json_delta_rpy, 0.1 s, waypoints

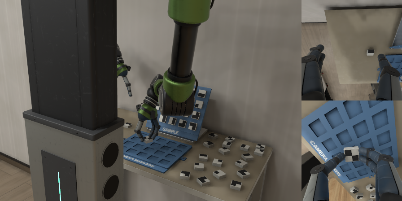R 378 78 65, 1 0 -100, 94 -35 1, 32, tips 0 -24 145, 12 24 146, -12 24 146. L 613 400 158, -1 0 -100, -13 -99 0, 126, tips 0 75 145, 12 -74 147, -12 -74 147. Base. Camera -629 -540 632, 81 49 -32, 52 -85 3

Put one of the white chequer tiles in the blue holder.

{"right": {"position": {"x": -46.9, "y": 79.8, "z": -7.0}, "rotation": {"roll": 0.5, "pitch": 0.6, "yaw": 16.5}, "grip": 0.13, "thumb": {"thumb_x": 0.0, "thumb_y": 7.6, "thumb_z": -2.2}, "index": {"index_x": 0.0, "index_y": -6.2, "index_z": -1.6}, "middle": {"middle_x": 0.0, "middle_y": -7.0, "middle_z": -1.7}}, "left": {"position": {"x": 0.0, "y": -0.7, "z": 0.2}, "rotation": {"roll": 0.2, "pitch": -0.3, "yaw": -0.5}}, "base": {"forward": 0.5, "left": -0.1, "turn_left": 0.0}}
